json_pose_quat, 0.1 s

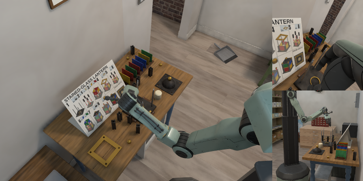R 481 440 249, 16 16 -97, 93 -35 9, 26, tips 20 23 149, 20 85 150, 8 52 89, -14 48 80. Base. Camera -252 419 1285, 61 -3 -79, -5 -100 1
{"arm": {"position": [0.481, 0.440, 0.249], "rotation": [0.022, -0.814, -0.569, -0.113], "gripper": 0.026, "thumb": [0.020, 0.023, 0.149], "index": [0.020, 0.085, 0.150], "middle": [0.008, 0.052, 0.089], "ring": [-0.014, 0.048, 0.080]}, "base": [0.000, 0.000, 0.000]}

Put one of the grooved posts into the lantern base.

{"arm": {"position": [0.472, 0.429, 0.223], "rotation": [0.022, -0.831, -0.539, -0.136], "gripper": 0.017, "thumb": [0.020, 0.033, 0.147], "index": [0.021, 0.077, 0.148], "middle": [0.008, 0.052, 0.088], "ring": [-0.013, 0.048, 0.078]}}
